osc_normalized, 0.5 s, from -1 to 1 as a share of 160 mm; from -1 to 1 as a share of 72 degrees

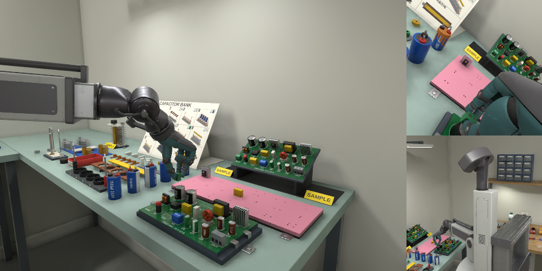R 606 -199 77, 0 1 -100, 99 12 0, 9, tips 15 36 121, 23 59 122, 6 60 123, -8 28 64, -17 31 57. Base. Camera 210 -770 312, 64 74 -18, 76 -65 0

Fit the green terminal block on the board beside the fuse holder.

[-0.027, -0.005, 0.016, 0.001, -0.002, 0.000, 1.00, 0.000, 0.000, 0.000, 0.000, 0.000, 0.000, 0.000, 0.000, 0.000, 0.000, 0.000, 0.000, 0.000, 0.000, 0.000, -0.542, -0.098, 0.000]
